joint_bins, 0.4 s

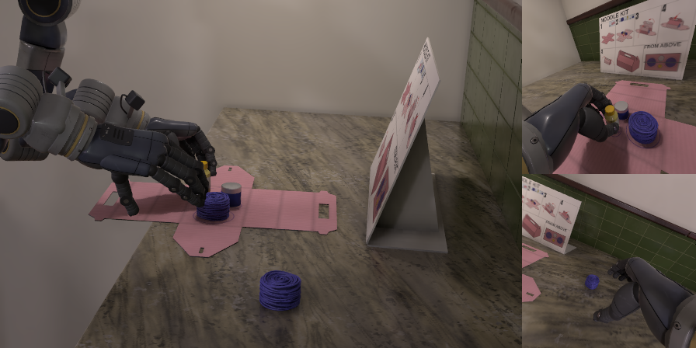R joints 90 31 -46 116 69 -85 -9, 423 -351 1080, 32 34 -88, 94 1 34, 81, tips 15 -1 125, 21 95 126, 4 95 126, -12 95 122, -27 96 107. L joints 5 -11 -52 119 -62 -79 90, 403 72 971, 54 -16 -83, -65 -70 -29, 22, tips 15 -26 124, 21 -64 126, 4 -62 125, -12 -56 121, -28 -58 109. Torso joints 643. Base. Camera 643 -1388 1470, -8 94 -32, 99 10 4

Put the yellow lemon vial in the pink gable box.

128 128 128 128 128 128 128 216 128 128 128 128 128 128 128 128 128 128 128 128 128 128 128 128 120 136 118 124 143 137 18 127 128 128 128 128 127 128 128 128 128 128 128 128 128 128 128 128 128 128
